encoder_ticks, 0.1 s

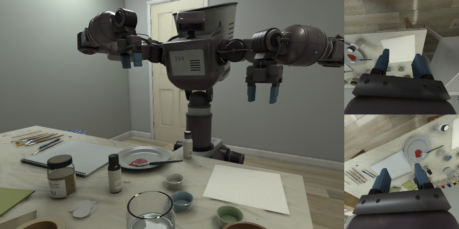R joints 98 55 -60 117 -79 93 -90, 536 -65 349, -2 10 -99, 10 99 10, 58. L joints 12 85 5 126 86 -94 30, 465 422 232, 0 0 -100, 16 99 0, 56. Torso joints 185. Camera 1168 529 318, -83 -53 -20, -54 84 -1
3166,2676,1360,3379,1144,3105,1024,58,2189,3018,2107,3483,3031,976,2391,56,185

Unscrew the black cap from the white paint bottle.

3097,2693,1384,3361,1137,3012,1067,58,2298,3002,1999,3501,3017,969,2274,40,185
